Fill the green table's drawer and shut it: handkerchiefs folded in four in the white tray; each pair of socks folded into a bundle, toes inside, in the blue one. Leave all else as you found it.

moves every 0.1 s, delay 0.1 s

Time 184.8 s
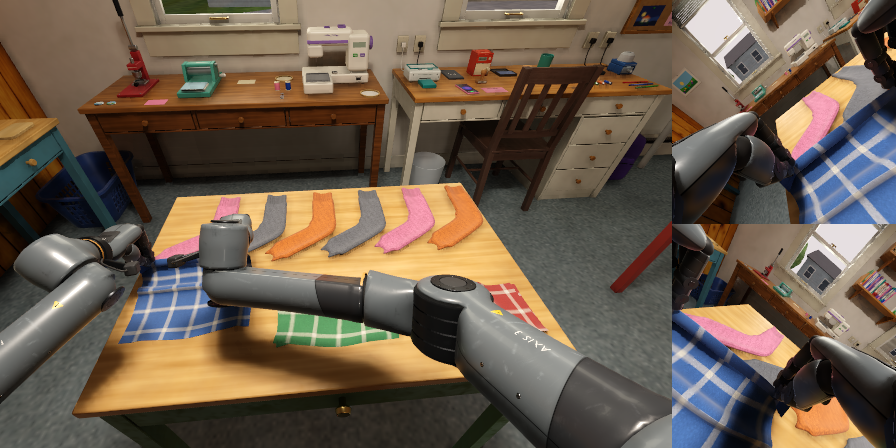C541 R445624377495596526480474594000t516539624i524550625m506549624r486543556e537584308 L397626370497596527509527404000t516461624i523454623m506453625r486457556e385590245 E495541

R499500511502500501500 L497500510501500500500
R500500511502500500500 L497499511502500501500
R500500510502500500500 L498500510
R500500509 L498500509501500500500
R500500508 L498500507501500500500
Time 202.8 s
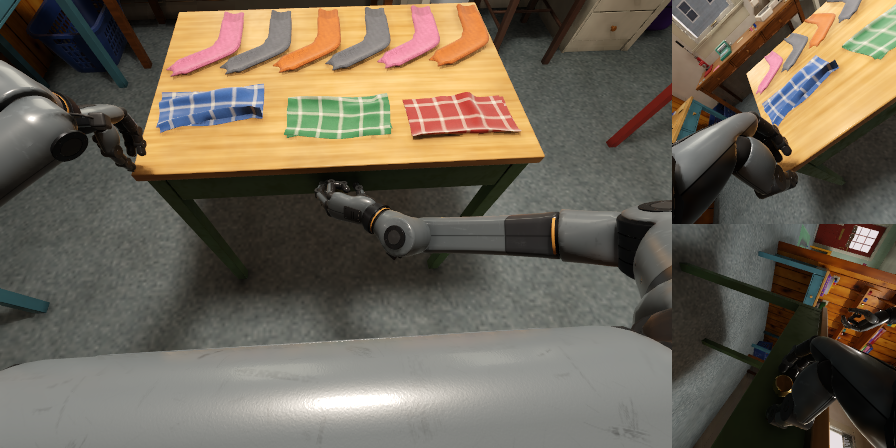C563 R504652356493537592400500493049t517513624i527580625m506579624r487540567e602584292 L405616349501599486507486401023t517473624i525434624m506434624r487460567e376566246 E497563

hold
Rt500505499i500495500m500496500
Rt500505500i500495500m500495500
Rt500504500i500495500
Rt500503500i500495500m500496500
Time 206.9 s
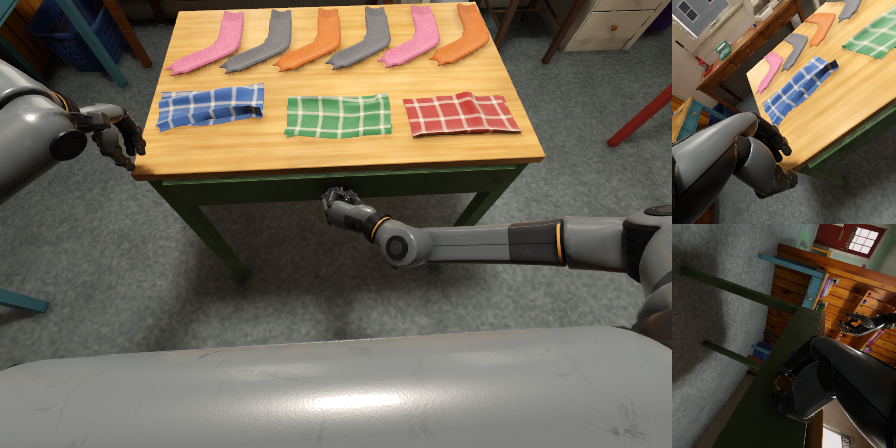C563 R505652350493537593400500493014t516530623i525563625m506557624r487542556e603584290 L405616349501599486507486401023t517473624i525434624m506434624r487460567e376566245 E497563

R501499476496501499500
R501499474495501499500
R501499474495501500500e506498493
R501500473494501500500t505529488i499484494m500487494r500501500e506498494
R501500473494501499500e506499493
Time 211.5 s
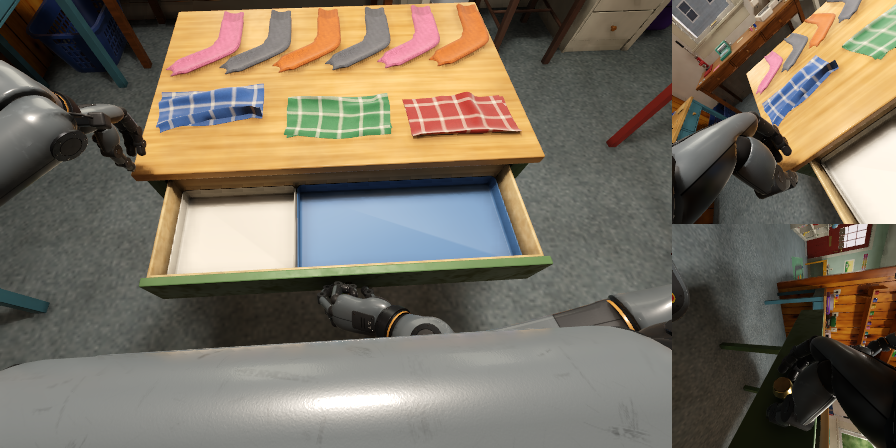C563 R508652294496571570400500494047t517514624i526579625m506577624r487541563e615582274 L405616349501599486507486401023t517473624i525434624m506434624r487460567e376566246 E497563

Rm500505501r500499503
hold
R500499501
R500496501498501499500
R499492500495502498500
R499489499493503497500
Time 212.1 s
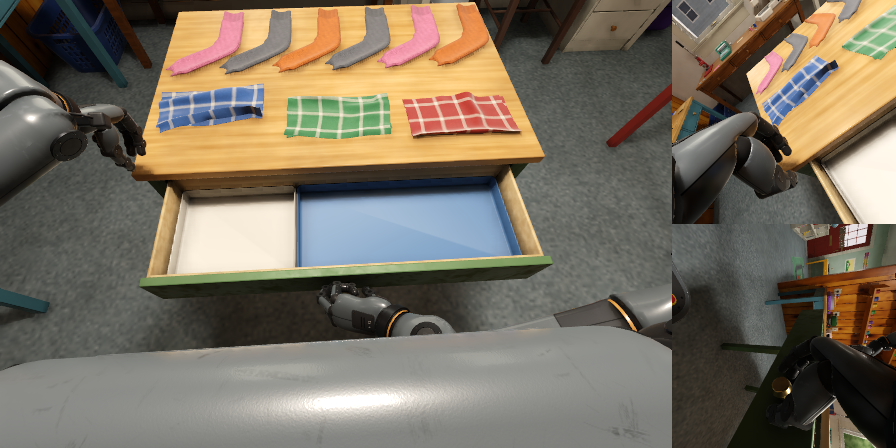C563 R508650293498574568400501495050t517514624i526579625m506582625r487540566e615582274 L405616349501599486507486401023t517473624i525434624m506434624r487460567e376566245 E497563

R498488499492502497500m500500501
R498487499491502497500m500499500
R498487499491503497500m500498500
R496486499490503496500m500497499
R492485500490502496500e490496522
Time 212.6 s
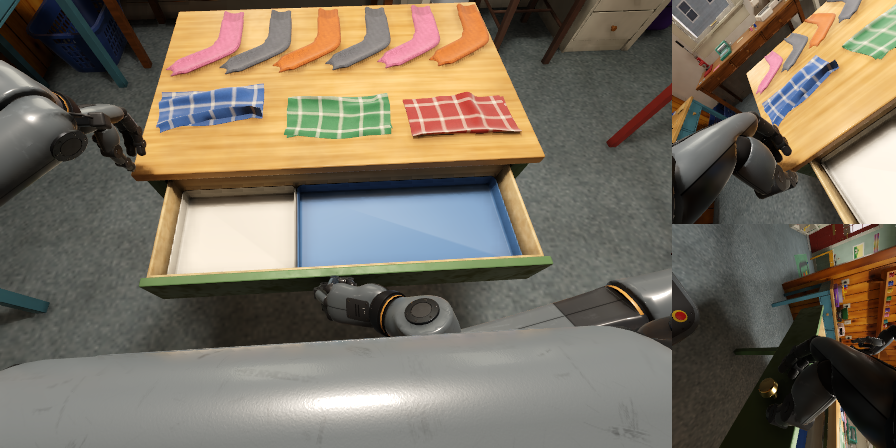C563 R507644293506584555400507499049t517514624i526579625m506580625r487540566e614580279 L405616349501599486507486401023t517473624i525434624m506434624r487460567e376566245 E497563

R486486499492501499500e481485544
R487490498494500500500e470467563
R494494501496501498500e462452568
R491493500496501499500e449444565
R488492497495500499500e435432561
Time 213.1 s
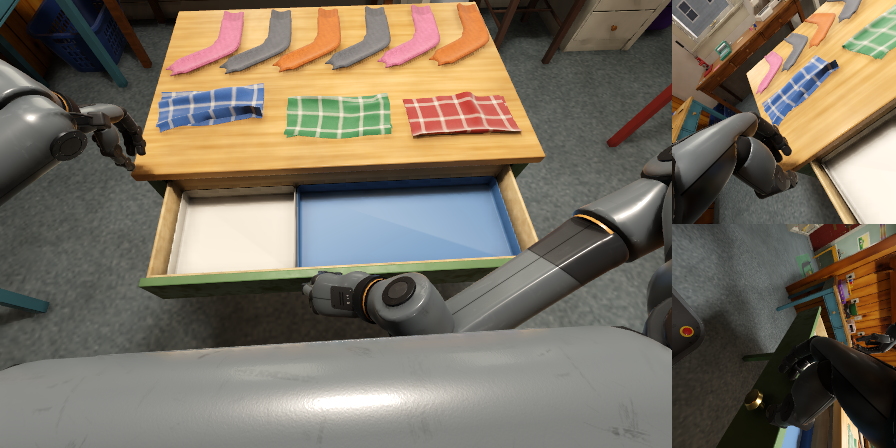C563 R503640292509588546401510499048t517514624i526579625m506579624r487540566e602567302 L405616349501599486507486401023t517473624i525434624m506434624r487460567e376566245 E497563

R496495501495500497500e425421548 Le500500500
R498494506494502495500e420412529
R493489508492503494500e431421510
R491486509490502494500e462442496
R493486512489501496500
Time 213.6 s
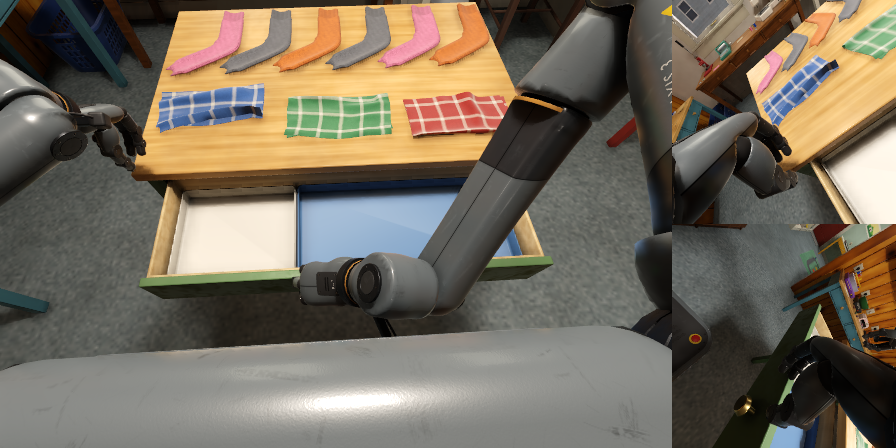C563 R500636294516592536401517500048t517514624i526579625m506579624r487540566e566528322 L405616349501599486507486401023t517473624i525434624m506434624r487460567e377566245 E497563

R497487521489500499500
R500489531490500501500
R500491529492500501500
R500495514
hold
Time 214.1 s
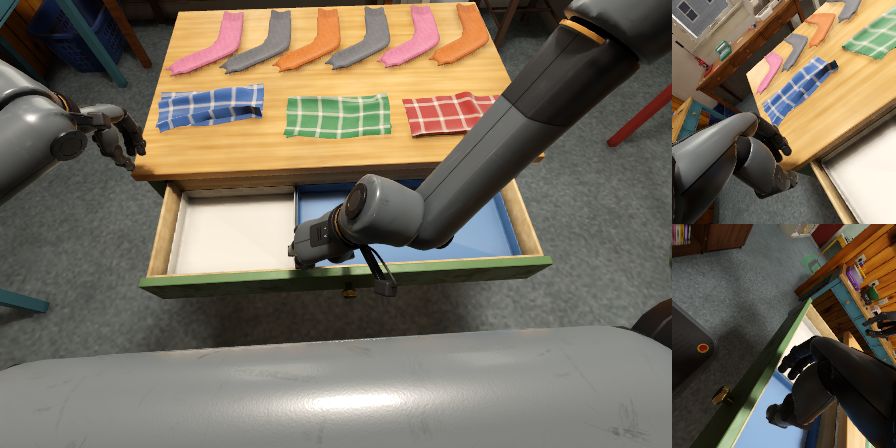C563 R499630305518596520402519498048t517514624i526579625m506579624r487540566e569513317 L405616349501599486507486401023t517473624i525434624m506434624r487460567e376566245 E497563

hold
hold
B504500500
B517500500
B532500500
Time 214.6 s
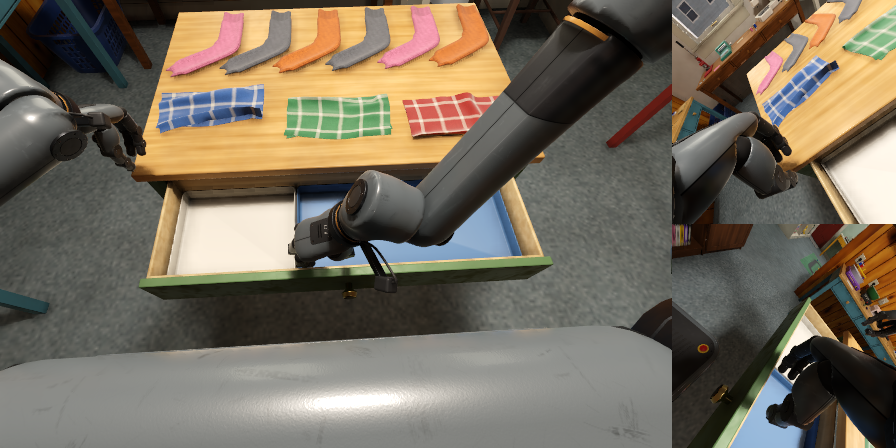C562 R499630306518596521402519498048t517514624i526579625m506579624r487540566e570513319 L405615349501599487507487401023t517473624i525434624m506434624r487460567e376566247 E497563

B543500500
B545500500
R500501502 B538500500
B524500501
hold
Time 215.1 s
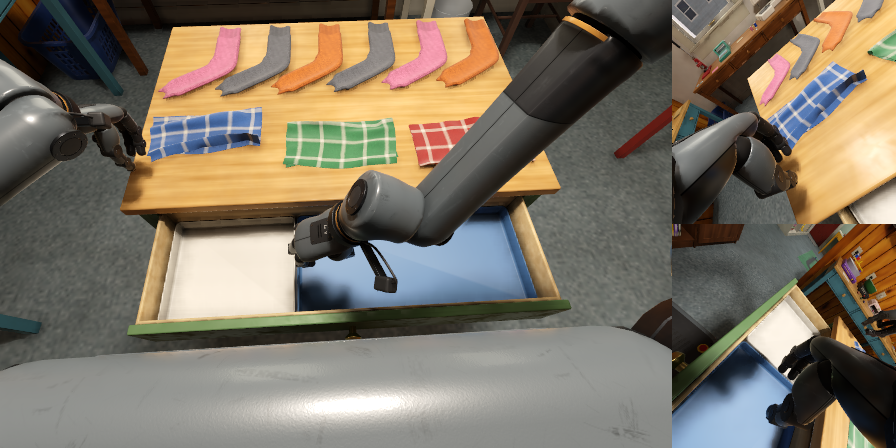C563 R499630305518596520402519498048t517514624i526579625m506579624r487540566e570512315 L405617348501599486507486401023t517473624i525434624m506434624r487460567e376566244 E497563

hold
hold
hold
hold
hold
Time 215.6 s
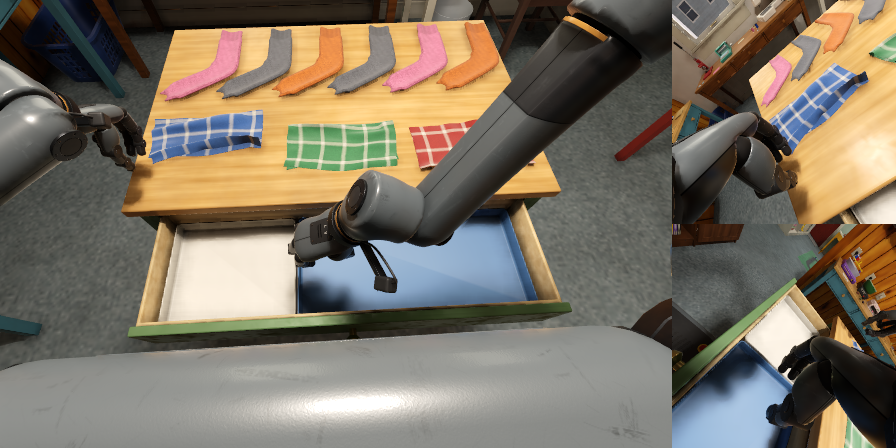C563 R499630305518596520402519498048t517514624i526579625m506579624r487540566e570512317 L405616349501599486507486401023t517473624i525434624m506434624r487460567e376566245 E497563

hold
hold
hold
hold
R501497504499500500500t500505500i499494500m500495500 L506499504500503500500t500502500i500498500m500498500
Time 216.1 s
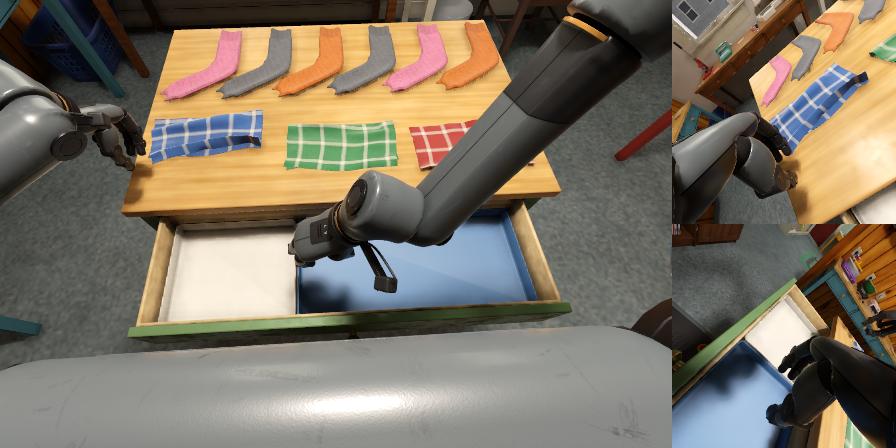C563 R499630305518596520402519498048t517514624i526579625m506579624r487540566e570512317 L405616349501599486507486401023t517473624i525434624m506434624r487460567e376566245 E497563

R502493507499500501500t500511500i499489500m500490500 L513498506501506500500
R502492510498500501500t500504500i500498500m500498500 L518497508502508500500
R502492511498500501500t501514497i500494498m500494498r500500498 L520497510502509499500
R503490513498500502500t500502500i500497500m500497500r500500501 L521497511501511499500
R503490513497499502500t500502500r500500501 L522498511501511499500
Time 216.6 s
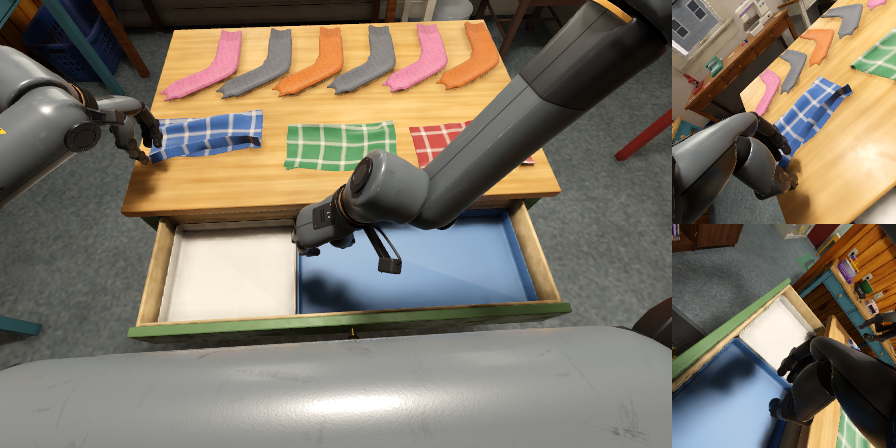C563 R500626310516597517401517497026t517527622i526569624m506570623r487540565e574509314 L414615354500599488491488401026t517475624i525432624m506432624r487460567e378568251 E497563

R504490514497499502500t500498501i500501500m500501501 L524498512502512499500
R504490515497500502500t501514497i499493498m500494498r500500498 L526498512502512499500
R504491516497500502500t500500501i500499500m500498500r500501500 L527498512502513499500
R505492517497500501500t500504499i500496499m500497499r500500499 L528498513503514499500
R505493518497500502500t499494501i500503501m500502501r500500501 L530498513503514499500
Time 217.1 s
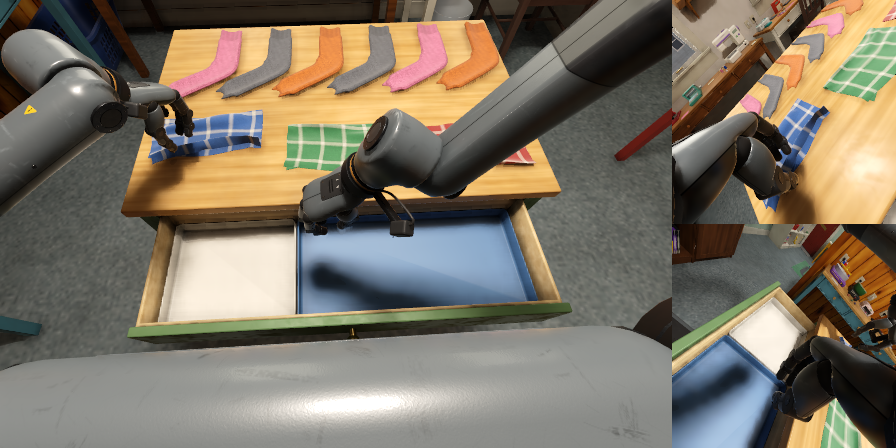C563 R502622317513598512401513496019t517530623i525566624m506567624r487541566e578505311 L427614360499600491471492405026t517475624i525432624m506432624r487460567e380572259 E497563

R505494519497500502500 L530498513502514499500
R507497519497500502500t500496501 L531499513502515499500
R507499519497500502500 L532500513503515499500
R508500520498500502500 L532500512503515499500
R510500521498500503500 L533499512503516499500
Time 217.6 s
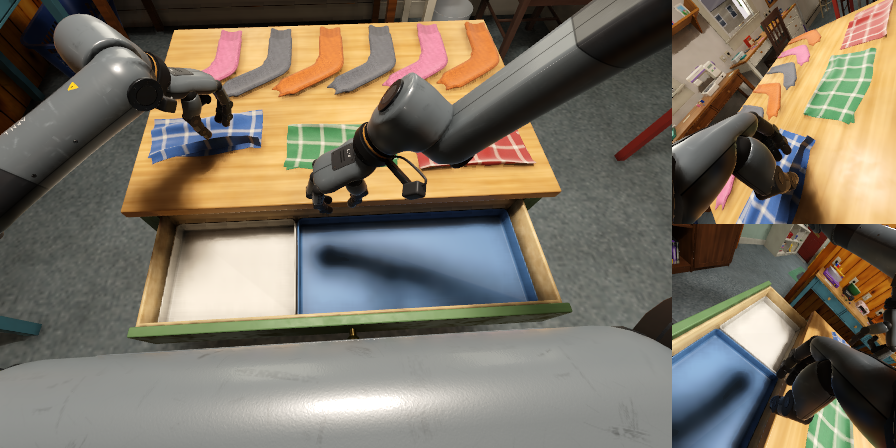C563 R505620328509599506401509495026t517525624i525568625m506568624r487540566e581505309 L446614368499600497443497418026t517475624i525432624m506432624r487460567e387576273 E497563

R511500521498500503500 L534499511503516499500
R512500521498500503500 L534500511502516499500
R511500521498500502500 L533500510501515499500
R510500521499500502500 L533501510501514499500
R508500521499500502500 L534503510501514500500
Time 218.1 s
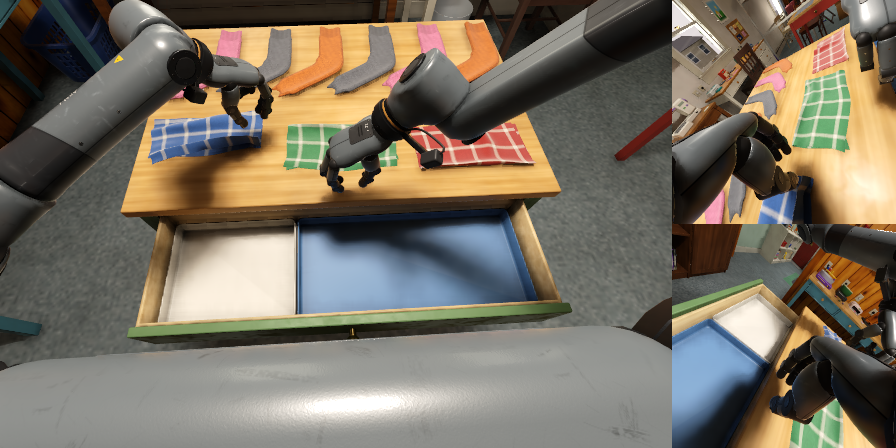C563 R511620340504600503400504494026t517525624i525568625m506568624r487540566e585508310 L464614374500600500422500438026t517475624i525432624m506432624r487460567e397578285 E497563

R506500520498500503500 L533504510500514500500
R503499520e502510504 L532505509500514500500
R501500519499500502500e502512505 L531506509500514500500
R498501517e499512506 L531507508501513500500
R495502516e499513506 L530507508501512500500
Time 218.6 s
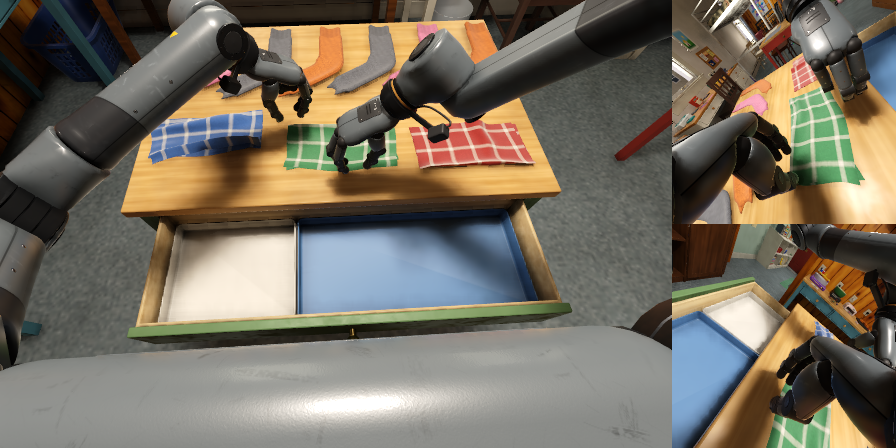C563 R512620349500600500400500494026t517525624i525568625m506568624r487540566e585512311 L480617378500600500409499458026t517475624i525432624m506432624r487460567e407578295 E497563

R494503516e497513507 L528508507500512500500
R493503515e496513507 L528508507500512499500
R492503514 L526508506500511499500
R492504513 L524508505500510500500
R491504511 L522507505501509500500
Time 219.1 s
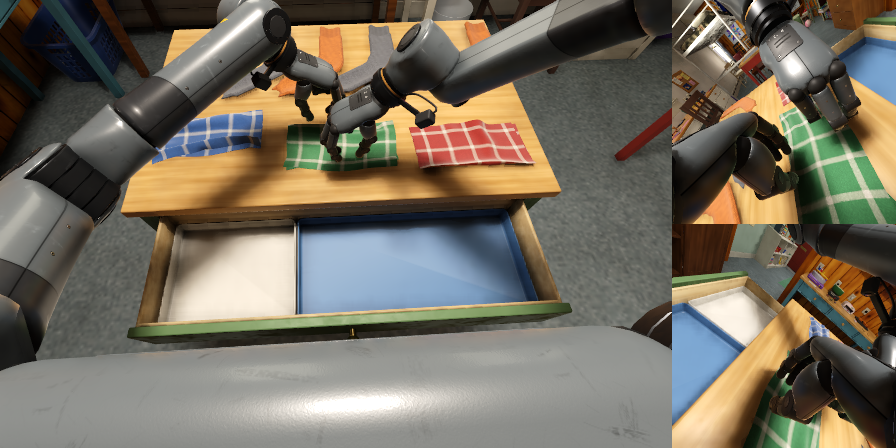C563 R508622358500600500400500494026t517525624i525568625m506568624r487540566e582520316 L496622382500600499402500481026t517475624i525432624m506432624r487460567e424576305 E497563

R491504510 L521507505501509500500
R491503509 L519506504500508500500
R492502508 L516505502500506500500
R496501505 L510503501500504500500
hold
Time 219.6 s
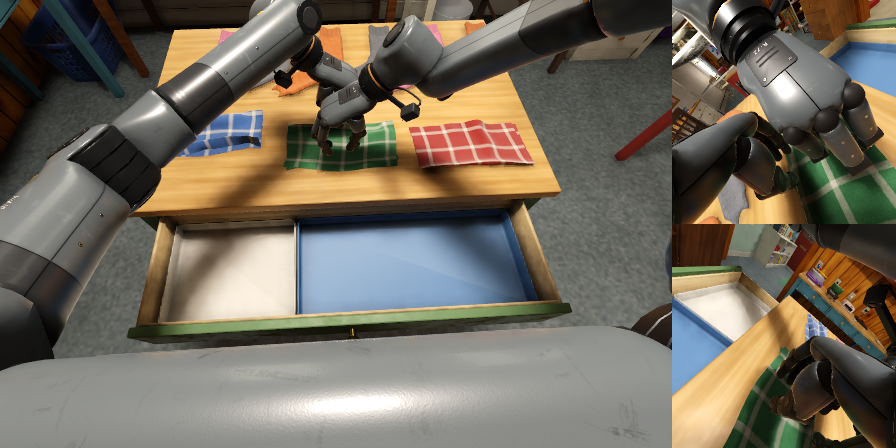C563 R504623362500600500400500494026t517525624i525568625m506568624r487540566e577522318 L505625384500600500400500494026t517475624i525432624m506432624r487460567e435574309 E497563

R500500500
hold
hold
R500503500 L500503500
R501506500 L500506500
R501508500 L500508499
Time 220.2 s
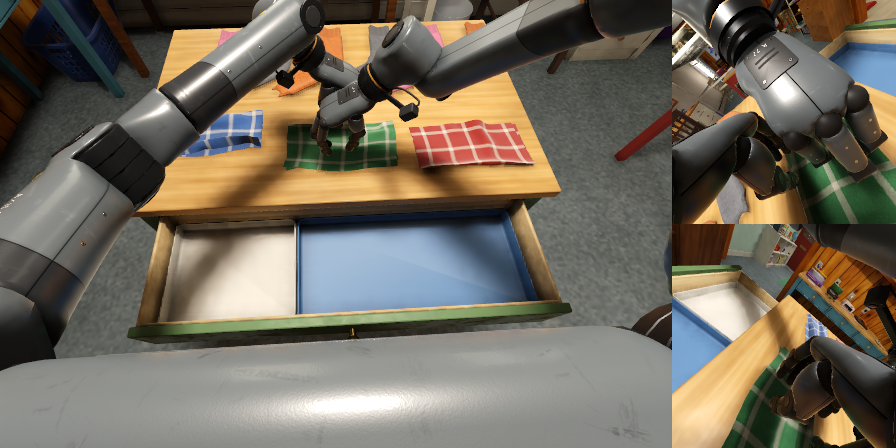C563 R504624362500600500400500494026t517525624i525568625m506568624r487540566e577523319 L505626384500600500400500494026t517475624i525432624m506432624r487460567e436574310 E497563

R501509500 L500509499
R501510499 L500510499
R501510499 L500509499
R500508499 L500508499
R500507499 L500507499
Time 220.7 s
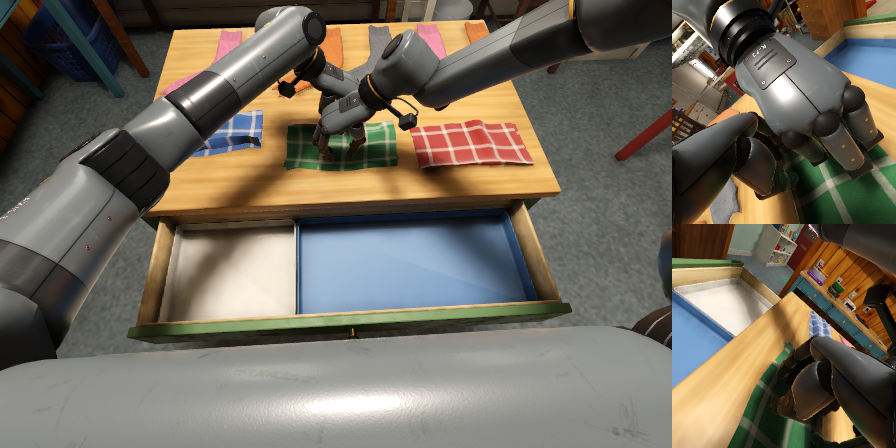C563 R505629362500600500400500494026t517525624i525568625m506568624r487540566e577527319 L505630383500600500400500494026t517475624i525432624m506432624r487460567e436576309 E497563

hold
hold
hold
hold
hold
R500503500499500503500 L499503500500500499500
